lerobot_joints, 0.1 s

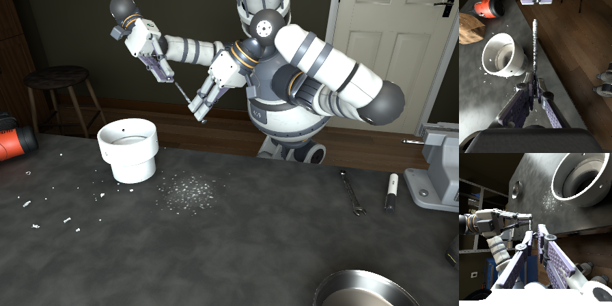R joints 125 19 119 74 -56 -75 -143, 442 76 192, -8 84 -53, 41 -46 -79, 8. L joints 155 66 89 113 -67 -79 -23, 419 205 140, 47 -40 -79, -88 -32 -36, 5. Torso joints 369. Camera 738 812 460, -46 -70 -54, -84 55 0
{"right_j1.pos": 124.7, "right_j2.pos": 19.1, "right_j3.pos": 119.4, "right_j4.pos": 74.2, "right_j5.pos": -56.1, "right_j6.pos": -75.1, "right_j7.pos": -142.5, "right_grip.pos": 7, "left_j1.pos": 154.9, "left_j2.pos": 65.9, "left_j3.pos": 89.3, "left_j4.pos": 113.1, "left_j5.pos": -66.8, "left_j6.pos": -79.0, "left_j7.pos": -22.8, "left_grip.pos": 4, "t1.pos": 369.5}

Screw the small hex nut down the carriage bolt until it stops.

{"right_j1.pos": 122.1, "right_j2.pos": 17.2, "right_j3.pos": 122.1, "right_j4.pos": 74.7, "right_j5.pos": -58.1, "right_j6.pos": -74.0, "right_j7.pos": -145.2, "right_grip.pos": 0, "left_j1.pos": 154.5, "left_j2.pos": 66.1, "left_j3.pos": 89.0, "left_j4.pos": 113.4, "left_j5.pos": -67.0, "left_j6.pos": -78.6, "left_j7.pos": -22.9, "left_grip.pos": 0, "t1.pos": 371.4}
